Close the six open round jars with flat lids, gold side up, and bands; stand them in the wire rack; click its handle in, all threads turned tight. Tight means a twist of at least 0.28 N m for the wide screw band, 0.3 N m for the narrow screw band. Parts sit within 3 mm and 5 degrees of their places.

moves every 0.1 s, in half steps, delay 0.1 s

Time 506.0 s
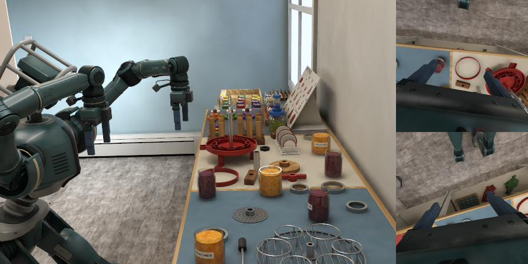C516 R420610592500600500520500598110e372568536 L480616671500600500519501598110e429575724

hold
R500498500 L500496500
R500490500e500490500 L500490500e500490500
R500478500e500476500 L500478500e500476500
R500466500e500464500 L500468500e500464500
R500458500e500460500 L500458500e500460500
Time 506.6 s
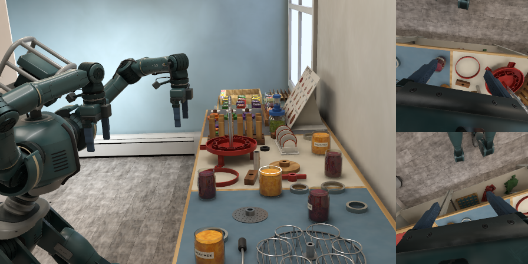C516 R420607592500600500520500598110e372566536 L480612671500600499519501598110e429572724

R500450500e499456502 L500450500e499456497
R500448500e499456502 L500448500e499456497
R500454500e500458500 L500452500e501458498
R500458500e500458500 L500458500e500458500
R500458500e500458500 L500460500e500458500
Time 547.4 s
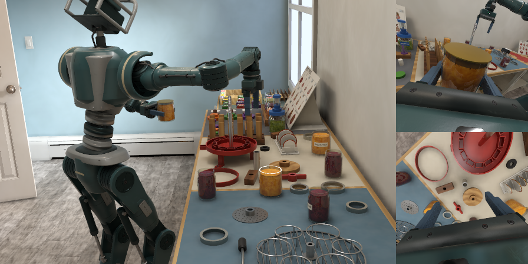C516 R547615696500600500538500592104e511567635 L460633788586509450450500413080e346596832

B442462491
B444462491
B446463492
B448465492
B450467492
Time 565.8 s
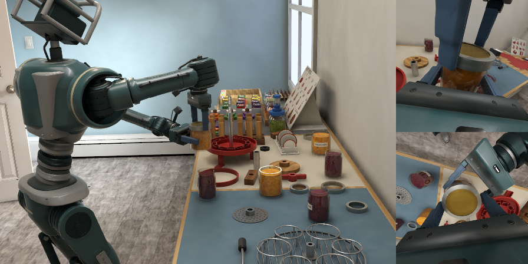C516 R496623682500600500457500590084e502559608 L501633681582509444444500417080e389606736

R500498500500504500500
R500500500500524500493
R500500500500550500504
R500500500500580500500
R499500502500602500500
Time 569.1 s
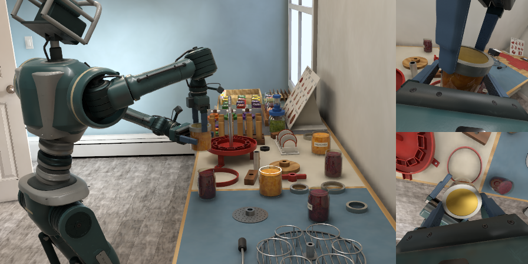C516 R496625682500600500535500406082e500552609 L501632680582509443443500418104e389605737

hold
R506494496
R519492488
R538490471
R555490452500504500500e507492451
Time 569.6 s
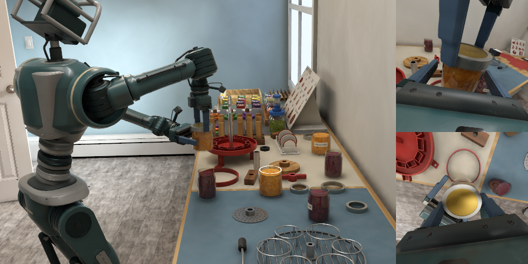C516 R499624680500600500535500406082e500552608 L501633680582509444444500417108e389606736

R561490430500514500500e508494435
R556490414500524500500
R547494398500534500500
R538492386500544500500
R531496382500550500500
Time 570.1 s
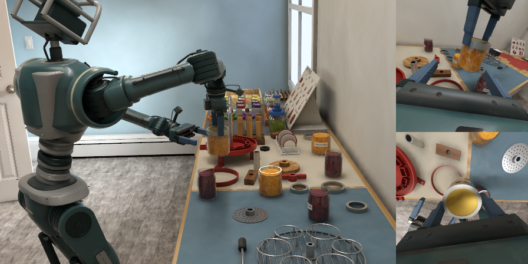C516 R513623658500600500515500401082e502552588 L501633680582509444444500417108e389606736

R529502381500550500500
R528508380498550499500
R527510382498550499500e468526399
R526514384499550502500e463536406
R529516383499550502500e456546408
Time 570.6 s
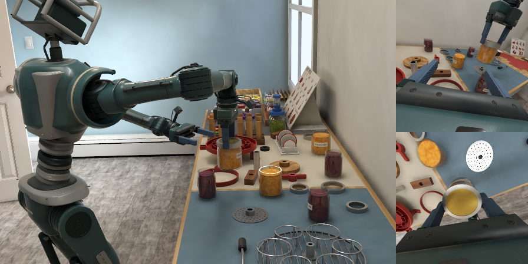C516 R520625627501600500469500405082e496558559 L501633680582509444443500417108e389606736

R529518381500550500500
R529518383500548500500
R528518385500548500500
R528518385498550499500
R527520382498550499500
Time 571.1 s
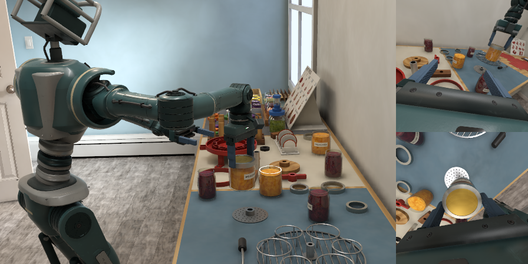C516 R528631595500600500430500429082e483570538 L501633680582509444444500417108e389606737

R529518383500550500500
R529518383500548500500
R530518385500548500500
R528520385500550500500
R528518385500550500500e481518489
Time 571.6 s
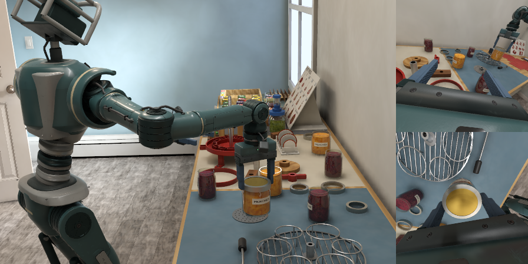C516 R536637564500600500406500467082e471578528 L501633680582509444444500417108e389606737

R526518390498546499500
R524514402500540500500
R518510424500532500500
R515504452498522499500
R509500475498512499500
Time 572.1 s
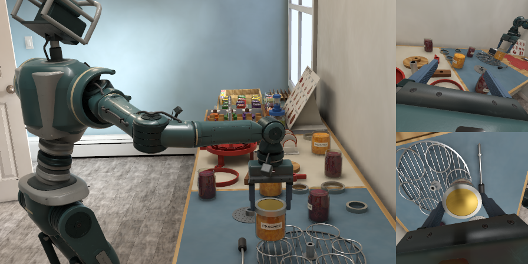C516 R542642538500600500400500504082e468580526 L501633680582509444444500417108e389606736

hold
hold
hold
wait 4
R499494502
L498502499
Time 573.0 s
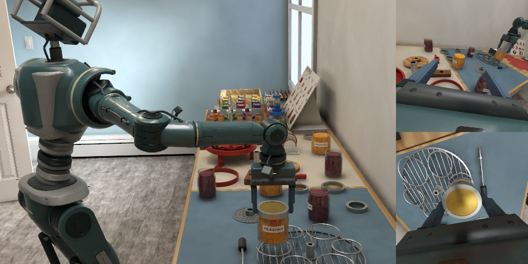C516 R542642536500600500400500507082e468580526 L501633680582509444444500417108e389606736

hold
hold
hold
R501500498
R501506496
R502516494498500499500
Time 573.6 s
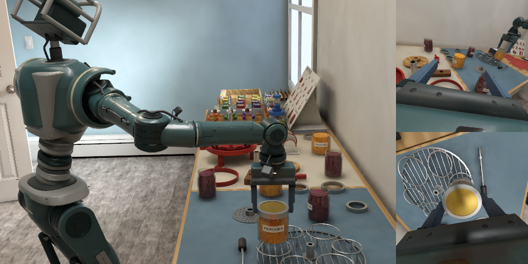C516 R542642536500600500400500507082e469580526 L501633680582509444444500417108e389606736

R502524494
R501530496
R500530500
R500526500
R500522500
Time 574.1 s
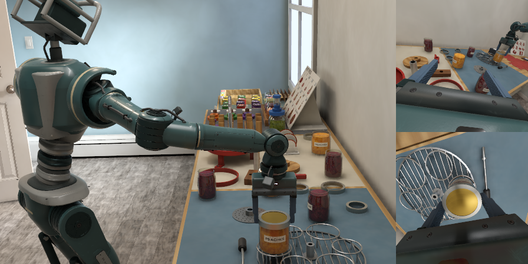C516 R543650535500600499400500507082e470579527 L501633680582509444444500417108e389606736

R500516500498500499500
R499510502
R499504502e504490501
Re504488501
R500502500
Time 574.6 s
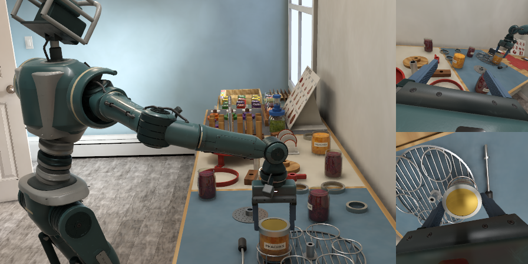C516 R543654535500600499400500507082e472577528 L501633680582509444444500417108e389606736

L500500500
hold
hold
R500498500
hold
hold
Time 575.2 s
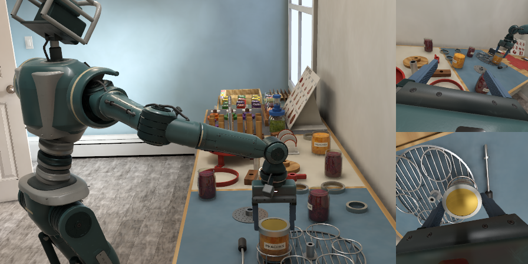C516 R543654535500600499400500507082e472577528 L501633680582509444444500417108e389606736

hold
R500496500
hold
hold
hold
R500500500500500500512
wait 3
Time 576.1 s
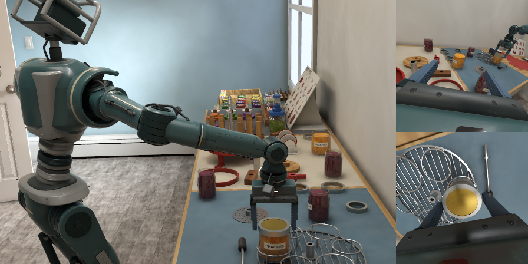C516 R543654535500600499400500507094e472577528 L501633680582509444444500417108e389606736

R500498500
R500488500
R496474505500498500492
R489456524500492500500
R479448548500482500500
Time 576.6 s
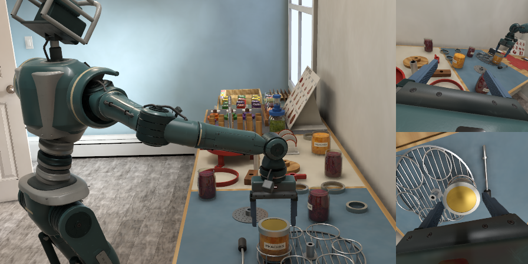C516 R542650536500600499400500506087e471577527 L501633680582509444444500417108e389606736

R466462579500468500500
R457482604500458500500e489508494
R453494615502454501500
R452494617502454501500
R450496618501454503500
